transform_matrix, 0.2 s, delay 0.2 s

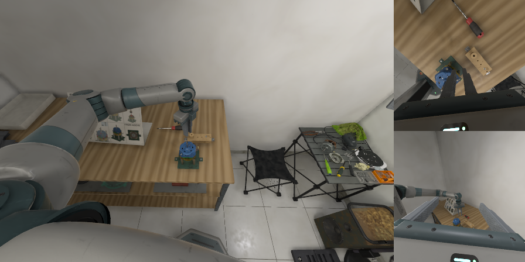R 442 -312 1435, 35 93 -7, 89 -36 -27, 128. L 599 209 1017, -2 0 -100, 95 -32 -2, 20. Base. Head 16 51. Camera 129 20 1644, 61 18 -77, 28 -96 0
right matrix: 0.276 0.895 0.352 0.442 -0.032 -0.357 0.934 -0.312 0.961 -0.269 -0.070 1.435; gripper: 0.128
left matrix: 0.319 0.947 -0.016 0.599 0.948 -0.319 0.005 0.209 -0.001 -0.017 -1.000 1.017; gripper: 0.020
base: 0.000 0.000 0.000
head: 0.283 0.883

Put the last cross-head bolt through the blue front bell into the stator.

right matrix: 0.276 0.895 0.351 0.443 -0.031 -0.357 0.934 -0.312 0.961 -0.269 -0.071 1.435
left matrix: -0.026 1.000 -0.002 0.661 1.000 0.026 0.000 0.155 0.000 -0.002 -1.000 0.974
head: 0.285 0.883
